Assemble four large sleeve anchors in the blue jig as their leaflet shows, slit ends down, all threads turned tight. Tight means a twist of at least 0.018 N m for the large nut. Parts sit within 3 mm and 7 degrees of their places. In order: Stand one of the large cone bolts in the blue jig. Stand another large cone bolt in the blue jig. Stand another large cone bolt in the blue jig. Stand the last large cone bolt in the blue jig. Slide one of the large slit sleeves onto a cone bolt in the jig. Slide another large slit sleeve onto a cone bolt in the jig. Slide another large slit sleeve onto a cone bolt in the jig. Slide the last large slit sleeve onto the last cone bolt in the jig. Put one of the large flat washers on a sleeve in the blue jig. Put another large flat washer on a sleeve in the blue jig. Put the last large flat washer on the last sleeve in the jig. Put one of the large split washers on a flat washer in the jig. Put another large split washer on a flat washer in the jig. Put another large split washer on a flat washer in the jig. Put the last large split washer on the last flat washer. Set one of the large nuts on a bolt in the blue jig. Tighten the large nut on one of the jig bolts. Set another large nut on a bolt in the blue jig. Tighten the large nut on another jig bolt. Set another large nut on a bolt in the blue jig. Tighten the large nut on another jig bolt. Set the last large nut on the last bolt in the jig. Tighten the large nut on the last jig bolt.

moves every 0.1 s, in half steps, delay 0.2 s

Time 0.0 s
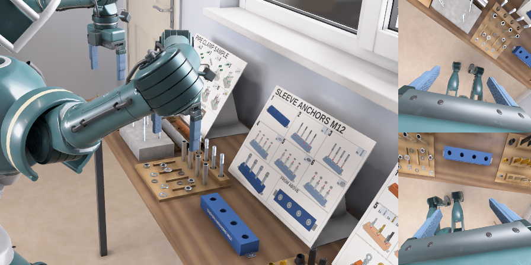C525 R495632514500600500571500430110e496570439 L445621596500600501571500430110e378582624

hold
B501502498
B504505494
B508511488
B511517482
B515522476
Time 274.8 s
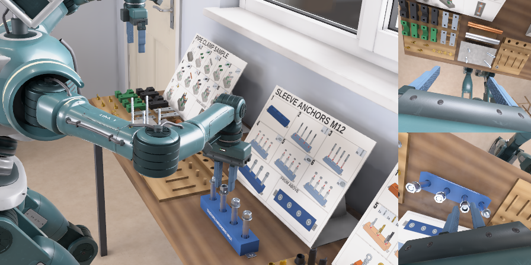C525 R526675539500600500404500528026e489617473 L457621664500600500541500409110e395592696

R500500500502380500500
R500500500500380500500
R500502500500378500500
R500500500500378500500e500492498
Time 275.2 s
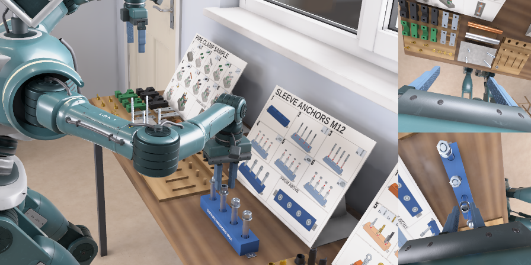C525 R526675539500600500416500445026e489617473 L457621664500600500541500409110e395592696

R500498500502380500500
R500498500500378502500
R500500500500386502500
R500502500500426500500
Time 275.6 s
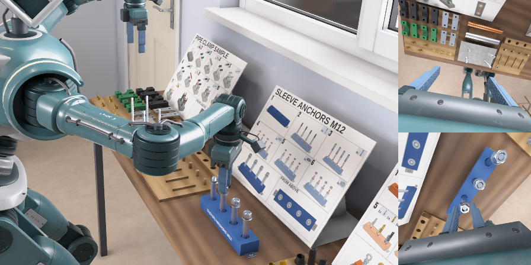C525 R526674539500600500488500401026e489616473 L457621664500600500541500409110e395592696

R500500500
hold
hold
R500500500500500500474
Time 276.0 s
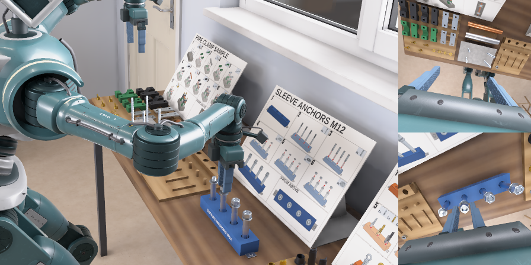C525 R526675539500600500532500405026e489616473 L457621664500600500541500409110e395592696

hold
hold
hold
hold
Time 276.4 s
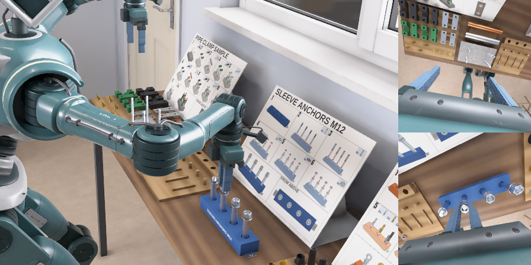C525 R526675539500600500532500405019e489616473 L457621664500600500541500409110e395592696

hold
R500500500500526500500
R500500500500572500500
R500500500500608500500
R500500500500620500500e500498500
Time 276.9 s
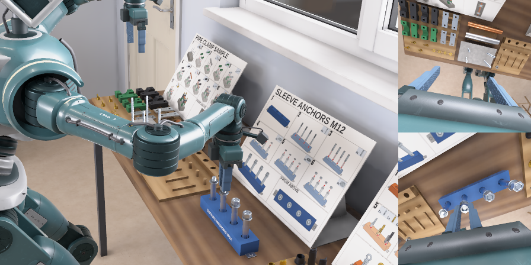C525 R526675539500600500509500400018e489617473 L457621664500600500541500409110e395592696

R500500500498622500500
R500500500498622500500
R500500500500620500500
R500502500500620498500
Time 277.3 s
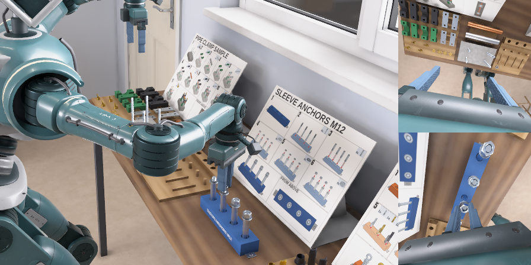C525 R526675539500600500430500428018e489617473 L457621664500600500541500409110e395592696

R500502500500620498500e500498500
R500502500498622500500
R500502500500622500500
R500502500500620500500
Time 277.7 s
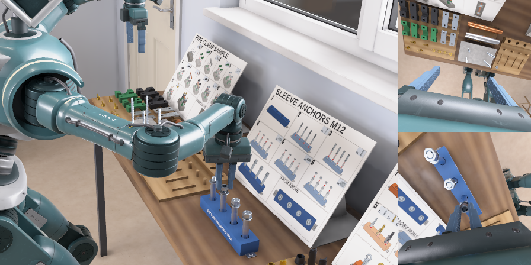C525 R526675539500600500400500507018e489617473 L457621664500600500541500409110e394591696

R500502500498622498500
R500502500498622500500e503500504
R500502500498620500500
R500502500500620500500
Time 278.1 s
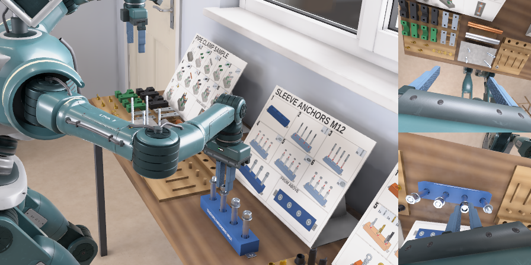C525 R526675539500600500442500581018e489618473 L457621664500600500541500409110e394592696

R500502500500622498500
R500502500498622500500e500494498
R500502500498622500500
R500502500498622500500
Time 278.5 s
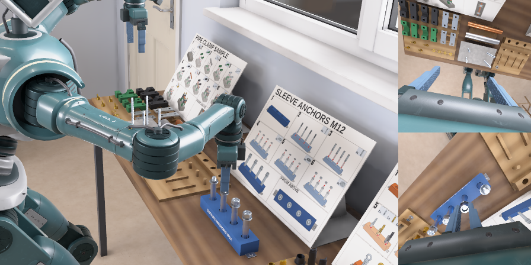C525 R526675539500600500524500597018e489618473 L457621664500600500541500409110e395592696

R500502500500620500500
R500502500500620500500
R500502500500622500500
R500502500498622500500
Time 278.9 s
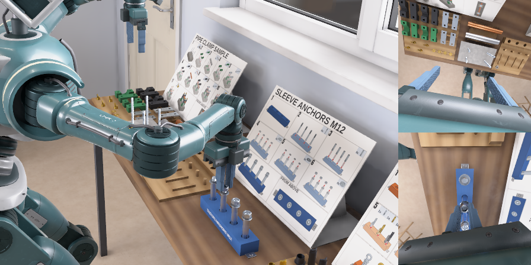C525 R526675539500600500590500544018e489618473 L457621664500600500541500409110e395592696

R500502500498596500500
R500502500500548500500
hold
hold
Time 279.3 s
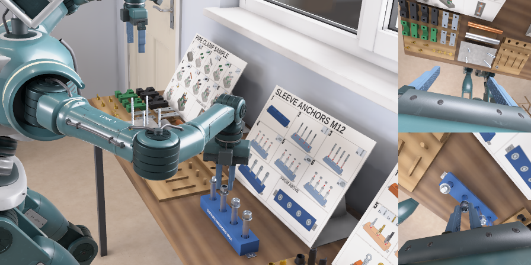C525 R526675539500600500598500481018e489619473 L457621664500600500541500409110e395592696

hold
R500502500500500500510
R500502500500500500508
hold
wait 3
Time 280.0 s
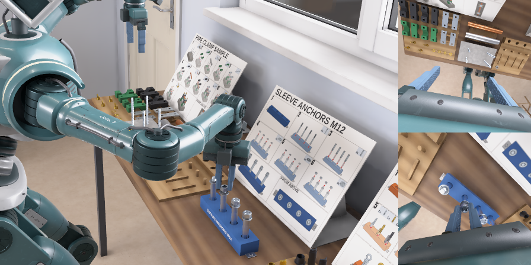C525 R526675539500600500598500480023e489619473 L457621664500600500541500409110e395592696

R500500500500474500500
R500500500500426500500e500490498
R500500500500392502500
R500498500500380502500
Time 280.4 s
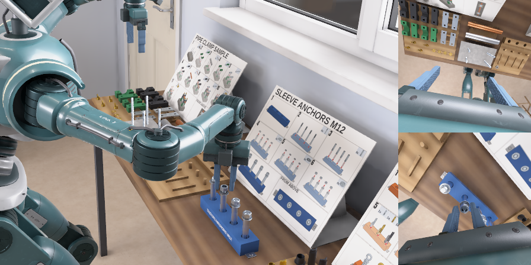C525 R526675539500600500600500503026e489618473 L457621664500600500541500409110e395592696

R500500500502380500500
R500500500502378500500
R500500500502378500500
R500498500500378500500
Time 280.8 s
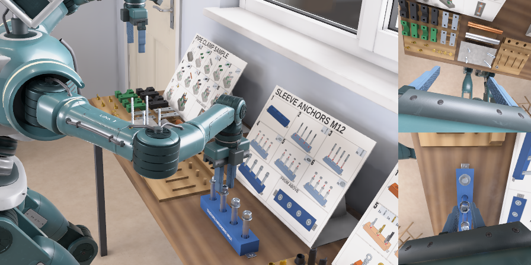C525 R526675539500600500563500578026e489618473 L457621664500600500541500409110e395592696

R500500500500380500500e500496500
R500500500500378500500
R502500500502378502500
R500500500502378502500
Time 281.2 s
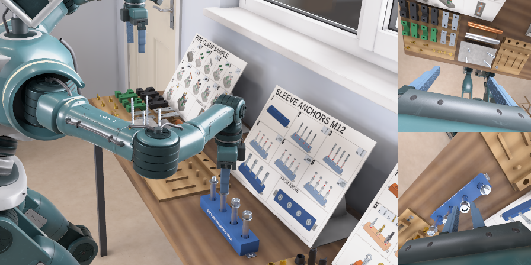C525 R526675539500600500481500598026e489618473 L457621664500600500541500409110e394591696

R500500500500380500500
R500500500500378500500e500494498
R500500500500378500500
R500500500502378500500
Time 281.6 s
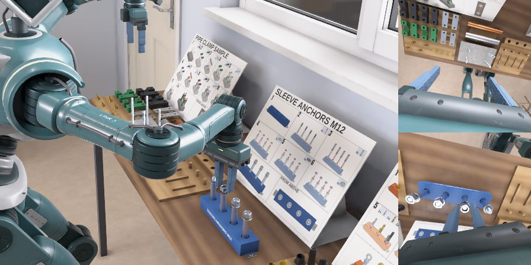C525 R526675539500600500412500548026e489617473 L457621664500600500541500409110e394592696

R500500500502380502500
R500500500500380502500
R500500500500378500500e503496504
R500500500502378500500
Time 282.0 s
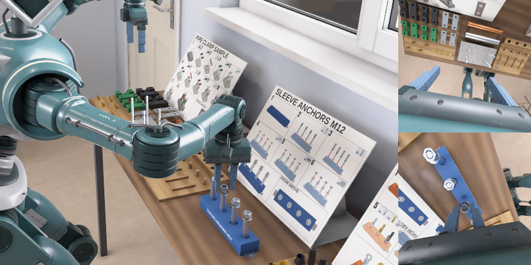C525 R526675539500600500407500464026e489617473 L457621664500600500541500409110e395592696

R500498500502380500500
R500500500500378500500
R500500500500378500500e503496504
R500500500500378502500
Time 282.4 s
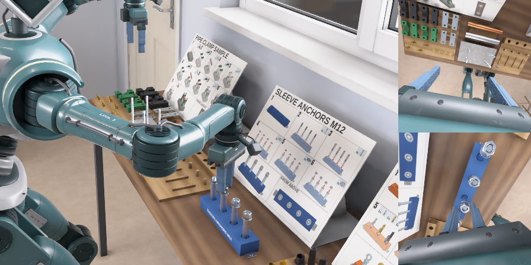C525 R526675539500600500468500405026e489617473 L457621664500600500541500409110e395592696

R500498500500404500500
R500500500500452500500
hold
hold
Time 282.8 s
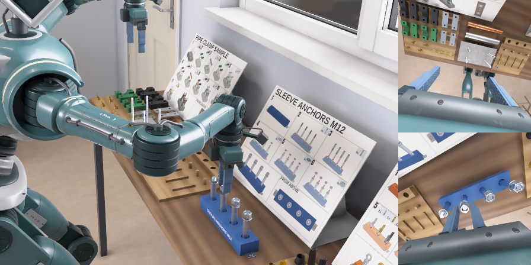C525 R526675539500600500532500405026e489617473 L457621664500600500541500409110e395592696

R500500500500500500500
hold
hold
R500500500500500500474
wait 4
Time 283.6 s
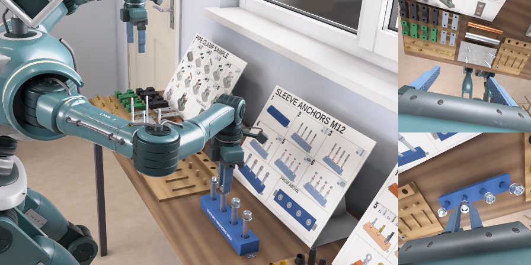C525 R526675539500600500532500405019e489617473 L457621664500600500541500409110e395592696

hold
R500500500500526500500
R500500500500572500500
R500500500500608500500
R500500500500620500500e500498500
